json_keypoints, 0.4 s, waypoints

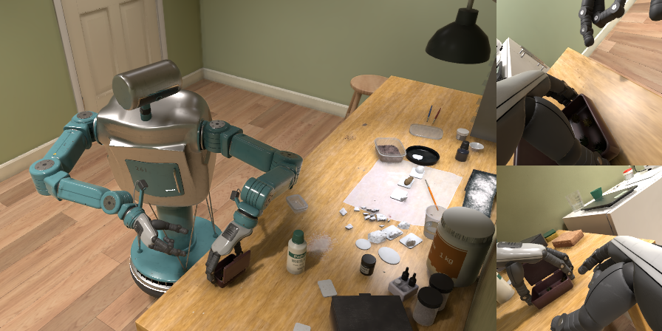R 633 232 68, -16 91 -38, 98 18 0, 47, tips 16 5 124, 15 90 125, 6 44 74. L 665 355 24, 0 0 -100, -80 59 0, 87, tips 15 4 124, 22 -98 125, 4 -99 125. Camera 1485 517 901, -83 -10 -55, -13 99 1
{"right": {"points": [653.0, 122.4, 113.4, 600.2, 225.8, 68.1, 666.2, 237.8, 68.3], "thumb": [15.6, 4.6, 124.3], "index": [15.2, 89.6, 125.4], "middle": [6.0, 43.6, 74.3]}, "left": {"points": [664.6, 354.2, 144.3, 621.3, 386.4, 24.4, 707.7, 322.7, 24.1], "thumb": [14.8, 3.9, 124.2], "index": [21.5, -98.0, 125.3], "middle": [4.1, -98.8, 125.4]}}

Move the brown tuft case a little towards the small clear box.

{"right": {"points": [653.0, 122.4, 113.5, 600.2, 225.7, 68.1, 666.1, 237.8, 68.4], "thumb": [15.5, 4.3, 124.3], "index": [15.3, 89.9, 125.4], "middle": [6.0, 42.9, 74.3]}, "left": {"points": [661.8, 354.0, 165.5, 625.6, 383.5, 45.7, 697.5, 325.4, 45.4], "thumb": [15.3, -12.2, 125.7], "index": [20.6, -87.8, 126.1], "middle": [4.1, -94.1, 125.7]}}
